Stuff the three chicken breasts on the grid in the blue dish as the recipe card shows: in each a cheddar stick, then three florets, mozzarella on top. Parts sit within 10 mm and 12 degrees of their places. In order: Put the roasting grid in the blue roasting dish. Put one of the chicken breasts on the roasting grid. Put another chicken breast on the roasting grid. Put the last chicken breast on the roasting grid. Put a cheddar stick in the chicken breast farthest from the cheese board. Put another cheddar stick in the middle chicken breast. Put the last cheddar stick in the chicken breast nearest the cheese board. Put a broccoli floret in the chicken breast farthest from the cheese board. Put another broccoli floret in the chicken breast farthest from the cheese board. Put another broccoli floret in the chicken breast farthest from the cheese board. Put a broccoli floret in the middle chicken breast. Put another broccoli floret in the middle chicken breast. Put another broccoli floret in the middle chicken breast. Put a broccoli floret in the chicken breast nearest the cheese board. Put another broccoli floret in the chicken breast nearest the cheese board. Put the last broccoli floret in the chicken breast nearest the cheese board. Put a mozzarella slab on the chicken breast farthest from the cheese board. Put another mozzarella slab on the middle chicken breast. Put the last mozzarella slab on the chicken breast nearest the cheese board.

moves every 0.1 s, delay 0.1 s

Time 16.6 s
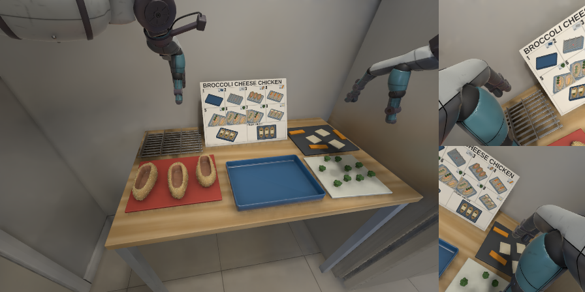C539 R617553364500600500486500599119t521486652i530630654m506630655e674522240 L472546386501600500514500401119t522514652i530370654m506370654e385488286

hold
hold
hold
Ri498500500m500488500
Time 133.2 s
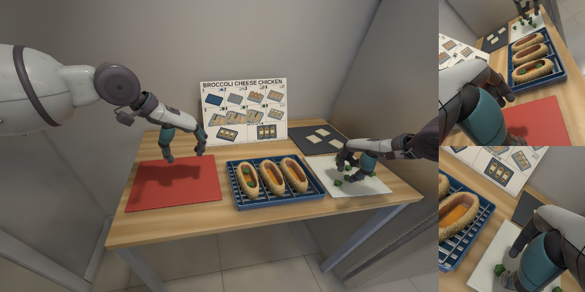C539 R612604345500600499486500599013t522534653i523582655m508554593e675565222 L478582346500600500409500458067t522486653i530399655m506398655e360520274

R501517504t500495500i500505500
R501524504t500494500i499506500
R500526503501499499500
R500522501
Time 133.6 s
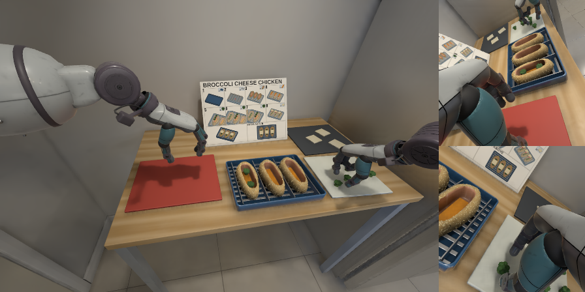C539 R612612346500600499485501599021t521529653i523587655m508554593e675565222 L478582346500600500409500458067t522486653i530399655m506398655e360520274

R500515500
R500508499
hold
hold
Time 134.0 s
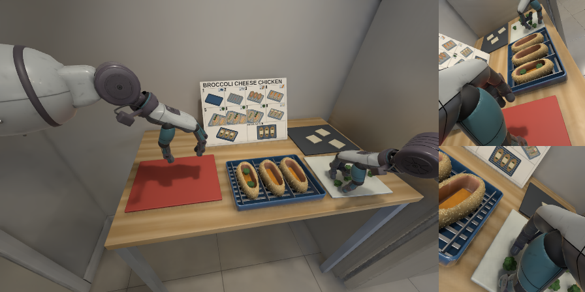C539 R612617346501600500485500599022t521528653i522588655m508554593e675566222 L478582346500600500409500458067t522486653i530399655m506398655e360520274

hold
R499500501500501501500t500505500i500496500
Rt500506500i501495500
Rt500506500i501495500
Rt500505500i501495500
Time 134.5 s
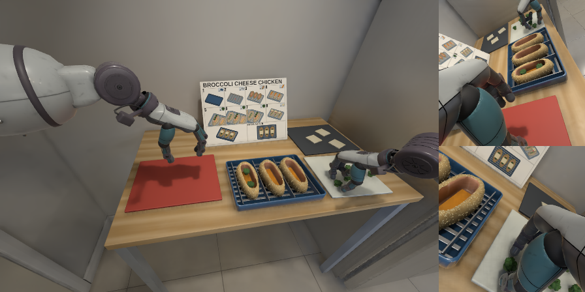C539 R612617347500600500486500599018t522531653i522585655m508554593e675566222 L478582346500600500409500458067t522486653i530399655m506398655e360520274

R500499500t500504500i500495500
Rt500504500i500495500
Rt500499500i500499500
Rt500503499i501497499m500500499
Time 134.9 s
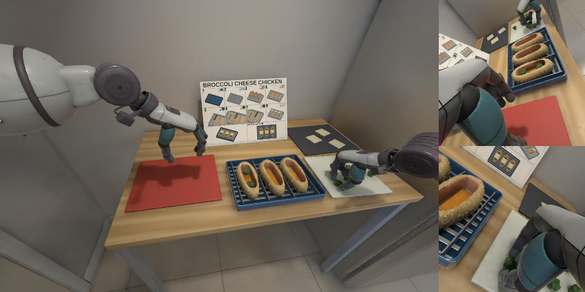C539 R612617347500600500485500599011t522536653i523581655m508554593e675566222 L478582346500600500409500458067t522486653i530399655m506398655e360520274

R500499500t500505498i501494498m500499496
R500498500i500495499
R500491500t500506499i500495499m500500496
R499483500m500500496e501495502
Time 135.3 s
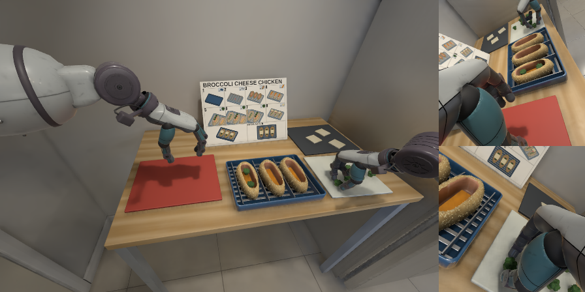C539 R612617347500600500485500599010t522536653i524579655m509554591e675566222 L478582346500600500409500458067t522486653i530399655m506398655e360520274

R498472500m500500496e501492505
R493465500500498500500m500500496
R478466501500495500500
R462473501499491500500m500500497
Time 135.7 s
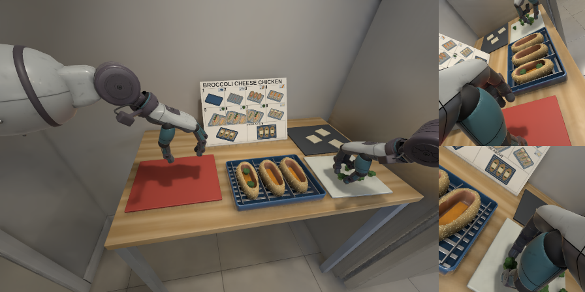C539 R611606347500600500484499599009t522537653i523579655m509554585e675563223 L478582346500600500409500458067t522486653i530399655m506398655e360520274

R451485501499489500500
R447494502500489500500m500501497
R445500502500490500500
R445501501500490501500
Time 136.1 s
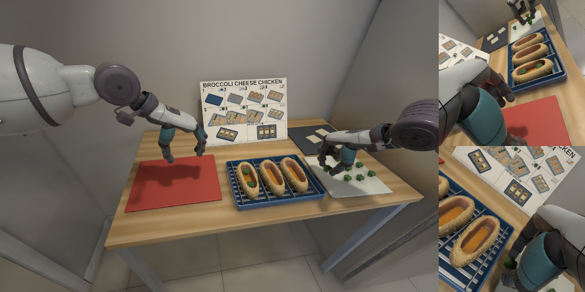C539 R592598347500600500471500596009t522537653i523579655m509554582e676547236 L478582346500600500409500458067t522486653i530399655m506398655e360520274

R444501501500489501500e485442545
R444502501500489501500
R444502501500489501500
R445501502500489501500
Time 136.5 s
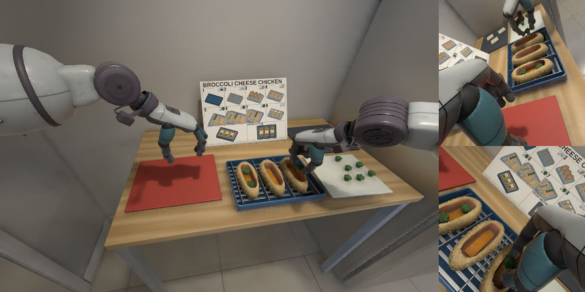C539 R569599348501600500457501590010t522537653i523579655m509555581e670521256 L478581346500600500409500458067t522486653i530399655m506398655e360520274

R445502501500489501500
R445502501500489502500e466472545
R449501501500490502500e468480540
R456501501500491501500e471485534
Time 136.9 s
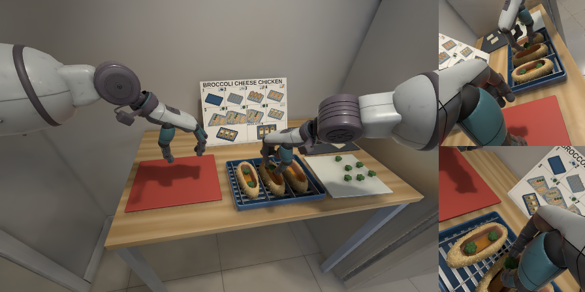C539 R549599348501600500445501583010t522537653i523579655m509555581e656504276 L478581346500600500409500458067t522486653i530399655m506398655e360520274

R467501501501493501500e477490525
R476501501501496501500
R488500500500498501500
hold
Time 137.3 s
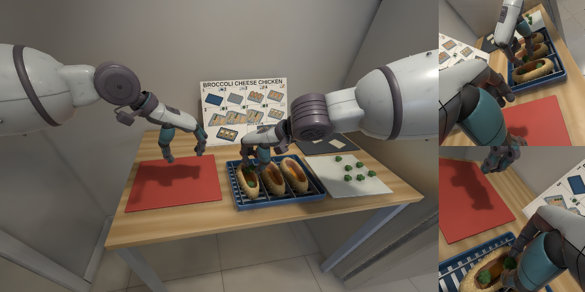C539 R532600348501600500435501576010t522537653i523579655m509555581e646499287 L478582346500600500409500458067t522486653i530399655m506398655e360520274

hold
hold
R500508501501500501500
R500516500
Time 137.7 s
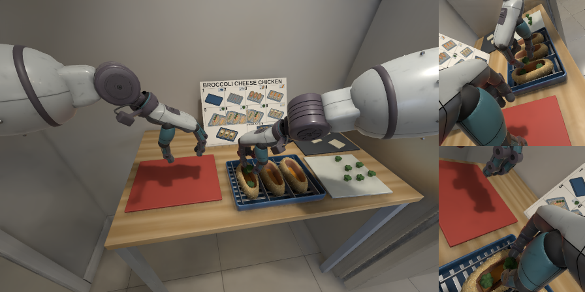C539 R530600348500600500434500576010t522537653i523579655m509555581e645498288 L478582346500600500409500458067t522486653i530399655m506398655e360520274

R501518500
R501514500
R500508500
hold
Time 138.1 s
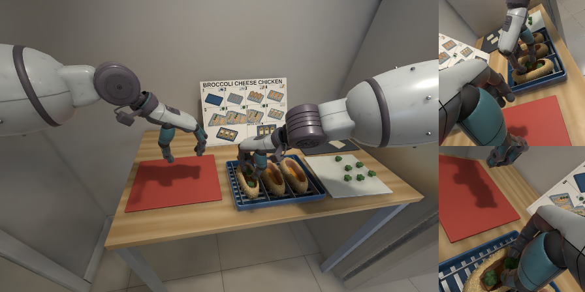C539 R531606348499600500434499576010t522537653i523579655m509555581e645502290 L478582346500600500409500458067t522486653i530399655m506398655e360520274

hold
hold
R500500500500499500500t500503499i500497499
Rt499500500i500499500
R500499500500500500500t500499500i500501500
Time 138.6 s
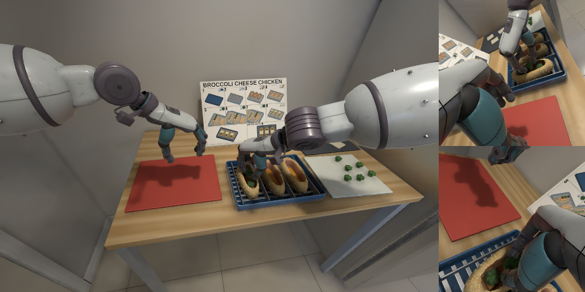C539 R530607348499600500434499575010t522537653i523580655m509555581e645502290 L478582346500600500409500458067t522486653i530399655m506398655e360520274

Rt500499500
R500500500t500499500i500501500
Rt500499500i500501500
Rt500498500i499502500
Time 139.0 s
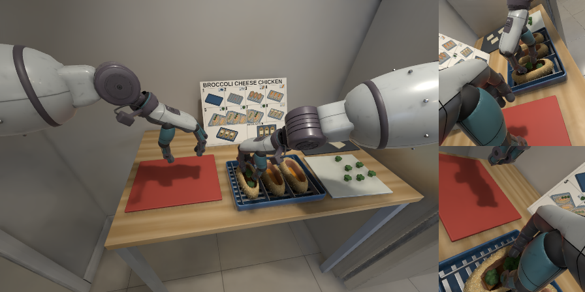C539 R530606348499600500434499575012t521535653i523581655m509555581e645502290 L478582346500600500409500458067t522486653i530399655m506398655e360520274

hold
Ri500501500
hold
R500494500
R501483500
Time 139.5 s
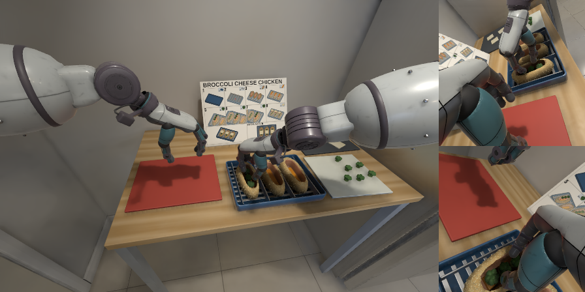C539 R530606348499600500434499575015t521533653i523583655m509555581e645502290 L478582346500600500409500458067t522486653i530399655m506398655e360520274

R511477500500502500500m500499505
R529478500500506500500m500500507e524501470
R545485501500508500500m500500507e535513460
R554493502499509500500m500500506e537522457
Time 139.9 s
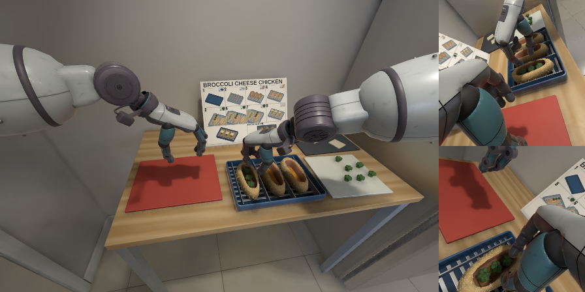C539 R536599349500600501437499578015t521533653i523583655m509554585e650500283 L478582346500600500409500458067t522486653i530399655m506398655e361520274

R558499502499509500500m500499504
R558501502499510499500m500500503
R556502502500510499500m500501503
R556501502500510499500
